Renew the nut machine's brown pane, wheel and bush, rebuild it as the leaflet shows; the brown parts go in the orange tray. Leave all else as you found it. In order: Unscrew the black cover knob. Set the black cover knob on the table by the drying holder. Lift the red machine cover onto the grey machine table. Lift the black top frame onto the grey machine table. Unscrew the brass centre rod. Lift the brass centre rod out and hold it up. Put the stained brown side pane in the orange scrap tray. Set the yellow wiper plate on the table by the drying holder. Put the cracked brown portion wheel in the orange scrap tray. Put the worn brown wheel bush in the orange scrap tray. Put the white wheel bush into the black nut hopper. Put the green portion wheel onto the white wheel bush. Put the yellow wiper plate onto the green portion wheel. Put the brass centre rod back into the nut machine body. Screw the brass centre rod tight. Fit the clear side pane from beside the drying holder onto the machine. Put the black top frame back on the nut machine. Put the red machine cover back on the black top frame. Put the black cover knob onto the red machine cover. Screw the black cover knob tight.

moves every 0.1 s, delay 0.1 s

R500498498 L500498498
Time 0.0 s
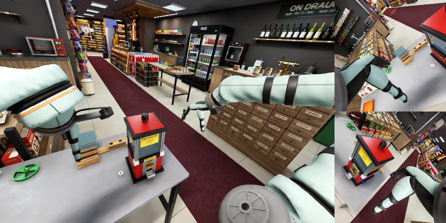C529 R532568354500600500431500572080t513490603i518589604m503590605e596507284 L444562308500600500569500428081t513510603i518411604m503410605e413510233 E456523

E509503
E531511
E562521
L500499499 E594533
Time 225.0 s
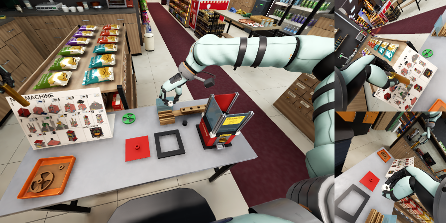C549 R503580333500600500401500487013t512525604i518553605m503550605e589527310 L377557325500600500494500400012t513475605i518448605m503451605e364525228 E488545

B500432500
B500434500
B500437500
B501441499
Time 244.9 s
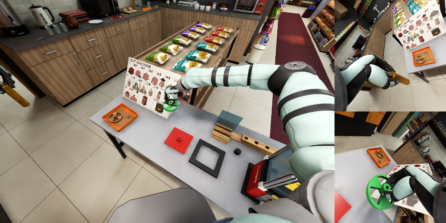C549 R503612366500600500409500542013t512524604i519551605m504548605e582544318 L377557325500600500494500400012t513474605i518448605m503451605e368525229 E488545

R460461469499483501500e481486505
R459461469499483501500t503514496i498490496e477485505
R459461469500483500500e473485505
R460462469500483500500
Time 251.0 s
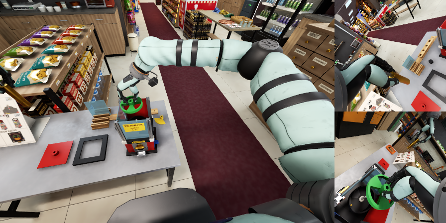C549 R464585337500600500401500487014t512524604i518551606m503549605e556535322 L377557325500600500494500400012t513474605i518448605m503451605e368525229 E488545

R501535499
R501528499t501511497i499490496e495515501
R501521498500500500500t501510498i499491497
R502510498
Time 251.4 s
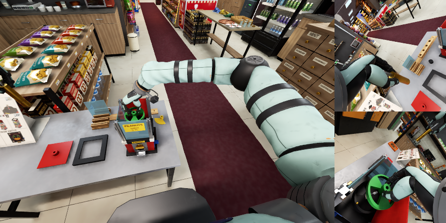C549 R463601337500600500401500488013t512524604i518551605m503549605e556543323 L377557325500600500494500400012t513474605i518448605m503451605e368525229 E488545

R502502499t502509498
Ri500492497
hold
hold
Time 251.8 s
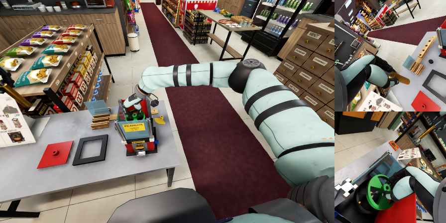C549 R463604337500600500401500488014t512523605i518551605m503549605e555545323 L377557325500600500494500400012t513474605i518448605m503451605e368525229 E488545

hold
hold
R502499499500501500500
R503501499500504500500
R502502498500504501500 Lt501485495m500502499
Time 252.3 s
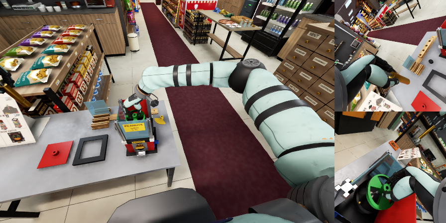C549 R464604337500600500401500488014t512523605i518551605m503549605e555545323 L377557325500600500494500400012t513474605i518448605m503451605e368525229 E488545

R502502499
R502502499500501500500
R501502499
R501501499
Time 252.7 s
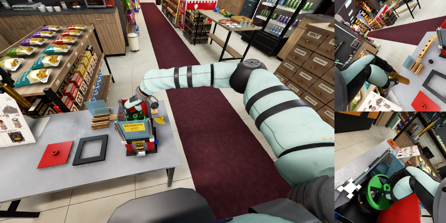C549 R464606337500600500400500492014t512523605i518551605m503549605e556545323 L377557325500600500494500400012t512474605i518448605m503451605e368525229 E488545

R501501499
R501501499
R502501499
R502500499
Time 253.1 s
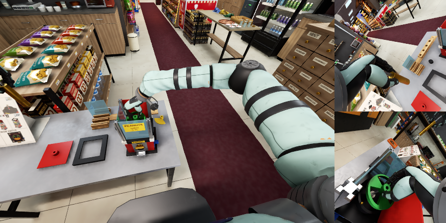C549 R464608337500600500400500492014t512523605i518551605m503549605e556546323 L377557325500600500494500400012t512474605i518448605m503451605e368525229 E488545

hold
hold
R501508498
R501518498
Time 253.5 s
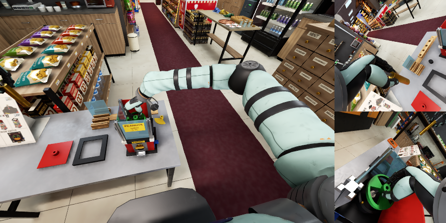C549 R464608337500600500400500492014t512523605i518551605m503549605e556546323 L377557325500600500494500400012t512474605i518448605m503451605e368525229 E488545

R501522499
R501523499
R502519498t502511497
R502512498
